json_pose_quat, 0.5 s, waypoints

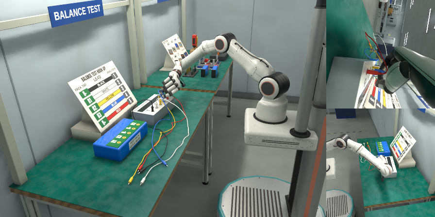R 692 -114 109, 65 61 -45, -62 77 15, 0, tips 24 53 154, 26 79 156, 9 64 89, -15 62 79, -31 60 72. Base. Camera 229 1411 756, 26 -87 -42, -96 -26 -5
{"arm": {"position": [0.692, -0.114, 0.109], "rotation": [0.468, -0.245, 0.816, 0.234], "gripper": 0.000, "thumb": [0.024, 0.053, 0.154], "index": [0.026, 0.079, 0.156], "middle": [0.009, 0.064, 0.089], "ring": [-0.015, 0.062, 0.079], "little": [-0.031, 0.060, 0.072]}, "base": [0.000, 0.000, 0.000]}

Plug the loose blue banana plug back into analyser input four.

{"arm": {"position": [0.691, -0.115, 0.103], "thumb": [0.025, 0.058, 0.152], "index": [0.027, 0.073, 0.153], "ring": [-0.014, 0.061, 0.079], "little": [-0.031, 0.060, 0.071]}}
